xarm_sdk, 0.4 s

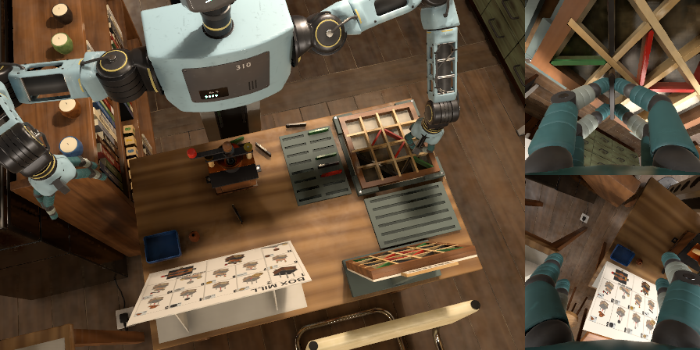R 285 -393 353, 0 0 -100, -50 87 0, 112, tips 19 -66 131, 19 66 131, -19 66 131, -19 -66 131. L 246 539 43, -5 7 -100, -72 -69 -2, 0, tips 19 7 130, 19 -9 131, -19 -8 130, -19 8 130. Base. Camera 686 -37 1232, -35 6 -93, 23 97 -2
right.set_servo_cartesian([285.4, -393.2, 353.3, -180.0, 0.0, -150.2])
right.set_gripper_position(850)
right.move_thumb(18.6, -65.9, 131.1)
right.move_index(18.6, 65.7, 131.2)
right.move_middle(-18.6, 65.7, 131.2)
right.move_ring(-18.6, -65.7, 131.2)
left.set_servo_cartesian([246.1, 538.6, 42.6, -179.1, 4.9, -46.1])
left.set_gripper_position(0)
left.move_thumb(18.6, 7.3, 129.8)
left.move_index(18.6, -8.6, 130.7)
left.move_middle(-18.6, -8.0, 130.5)
left.move_ring(-18.6, 8.0, 129.9)
base.move(0.0, 0.0, 0.0)

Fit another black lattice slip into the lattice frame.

right.set_servo_cartesian([285.4, -393.0, 353.4, -180.0, 0.0, -150.2])
left.set_servo_cartesian([247.2, 537.8, 37.7, -179.1, 2.0, -46.1])
left.move_thumb(18.6, -19.7, 112.8)
left.move_index(18.6, 33.3, 93.2)
left.move_middle(-18.6, 32.9, 95.2)
left.move_ring(-18.6, -31.9, 96.9)
base.move(-0.1, 0.1, 0.0)
